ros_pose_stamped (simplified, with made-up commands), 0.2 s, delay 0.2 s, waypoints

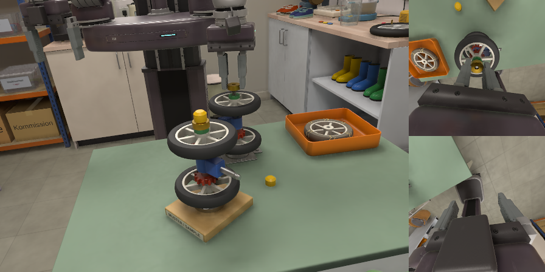R 349 -156 261, 0 0 -100, 0 -100 0, 94. L 391 267 186, 0 0 -100, -8 -100 0, 28. Camera 1057 308 394, -88 -16 -45, -13 99 -9
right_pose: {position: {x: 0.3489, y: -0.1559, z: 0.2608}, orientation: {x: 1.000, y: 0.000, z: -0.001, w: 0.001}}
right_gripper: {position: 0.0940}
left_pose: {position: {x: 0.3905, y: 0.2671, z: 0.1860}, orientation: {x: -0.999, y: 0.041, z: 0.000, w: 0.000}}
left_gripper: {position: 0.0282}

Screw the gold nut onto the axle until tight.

right_pose: {position: {x: 0.3486, y: -0.1566, z: 0.2608}, orientation: {x: 1.000, y: 0.000, z: 0.000, w: 0.001}}
left_pose: {position: {x: 0.3905, y: 0.2671, z: 0.1810}, orientation: {x: -0.999, y: 0.041, z: 0.000, w: 0.000}}
left_gripper: {position: 0.0098}
